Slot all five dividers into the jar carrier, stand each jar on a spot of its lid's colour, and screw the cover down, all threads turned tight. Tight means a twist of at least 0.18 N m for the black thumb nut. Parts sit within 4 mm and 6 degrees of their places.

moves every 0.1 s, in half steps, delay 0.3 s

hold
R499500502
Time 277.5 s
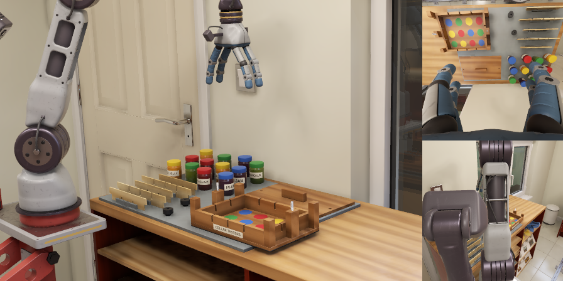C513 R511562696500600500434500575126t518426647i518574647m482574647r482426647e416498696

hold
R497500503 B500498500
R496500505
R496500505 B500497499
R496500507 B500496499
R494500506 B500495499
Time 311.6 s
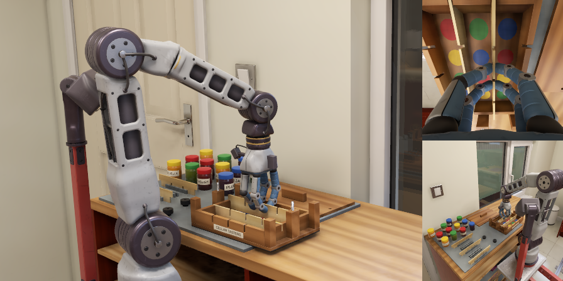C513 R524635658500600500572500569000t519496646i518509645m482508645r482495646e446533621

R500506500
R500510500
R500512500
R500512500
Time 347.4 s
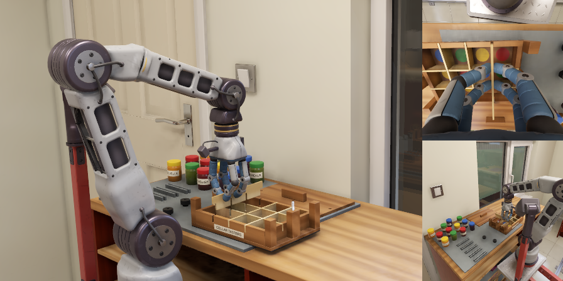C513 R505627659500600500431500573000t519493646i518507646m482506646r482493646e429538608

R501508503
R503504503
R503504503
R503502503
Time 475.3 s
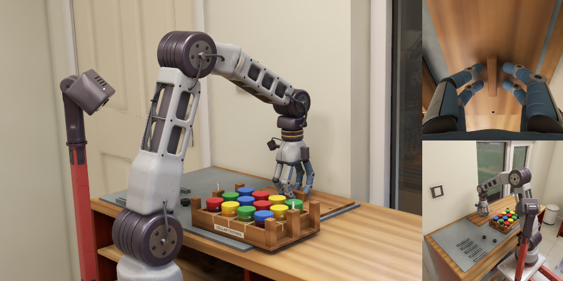C513 R549642704500600500574500567032t518477646i518525646m482525646r482475646e483539649

Rt500504500i500496500m500496500r500504500
Rt500504500i500496500m500496500r500504500
Rt500504500i500496500m500496500r500504500
Rt500499500i500496500m500496500r500504500
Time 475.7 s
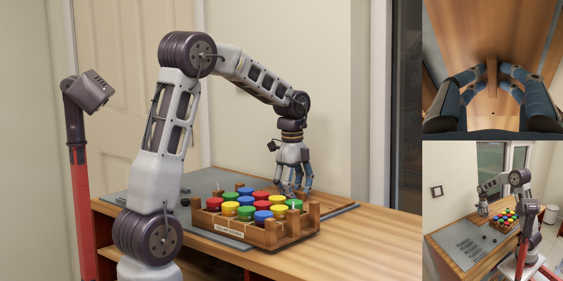C513 R549643704500600500575500567022t518482646i518521646m482521646r482479646e483539649

Ri500496501m500496501r500504501
Ri500496501m500496501r500504501
Ri500501500m500495500r500499500
Rt500505498i500493497m500493497r500508497
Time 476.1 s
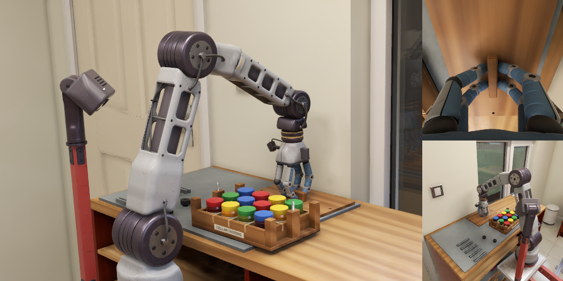C513 R549643704500600500574500567015t518486647i518516646m482517646r482483646e483539649

Rt500517493i500476488m500477488r500524488
Rt500526487i500463478m500464478r500537478
R500498500t500528484i500460473m500461473r500541473
R500484500i500461474r500540474
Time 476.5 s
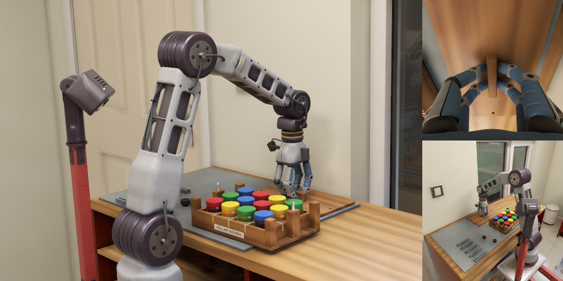C513 R550643704500600500575500567012t518485646i518514646m482513647r482485647e483539649

R500464500
R497434495r500539474
R492412485t500526485
R478410464
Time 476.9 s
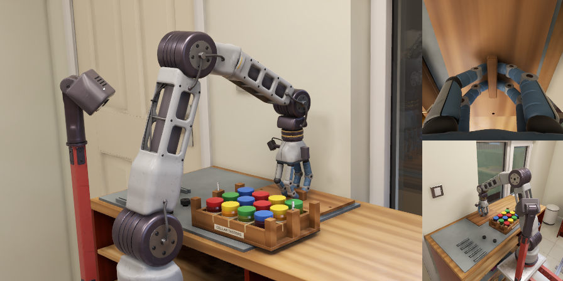C513 R550641704500600500575500567009t518487645i518513646m482512646r482487646e483539649

R464426442
R454444426
R451458419
R447468416500498500500
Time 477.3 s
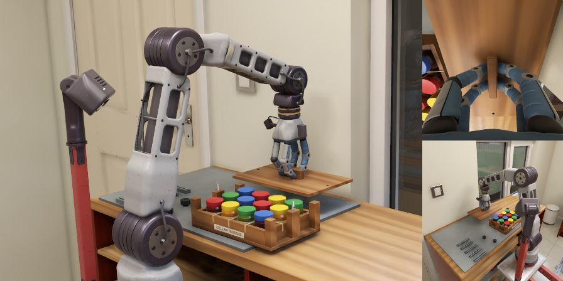C513 R546624698500600500575500567009t518487645i518513646m482512646r482487646e476536643

R446476413
R447480411499498502500
R447482411
R449484418497498501500
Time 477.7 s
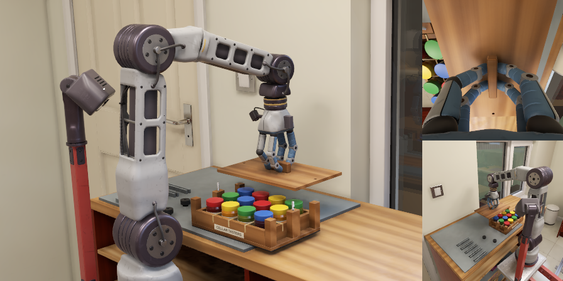C513 R536616681501600501574499567009t518487645i518512646m482512646r482487646e461533630

R454490426498498499500
R465502440
R474510456
R485514474
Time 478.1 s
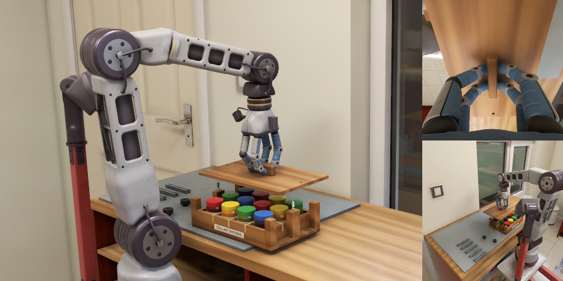C513 R524612663500600501573499568009t518487645i518513646m482512646r482487646e444533619

R494512487
R497508497
hold
R500498500
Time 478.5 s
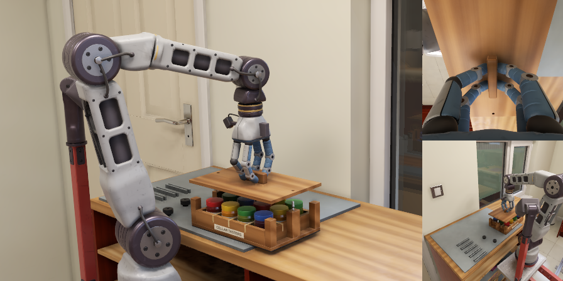C513 R519615655500600500573499568009t518487645i518512646m482512646r482487646e434535616

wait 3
R500502500
R500508500500498500500
R500510500
R500510500
